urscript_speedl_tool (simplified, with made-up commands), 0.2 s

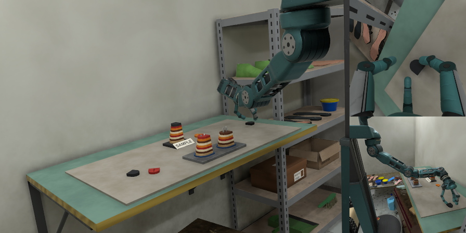R 340 355 1622, 37 87 34, -64 50 -58, 59, tips 0 -38 152, 33 19 152, -33 19 152. Base. Camera 409, -2 20 98, 99 11 0

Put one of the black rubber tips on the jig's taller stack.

speedl(in_tool([0.000, 0.000, 0.000, 0.00, 0.00, 0.00]), a=5)
rq_move(153)
set_thumb([0.000, 0.000, 0.000])
set_index([0.000, 0.000, 0.000])
set_middle([0.000, 0.000, 0.000])
set_base([0.000, 0.000, 0.00])
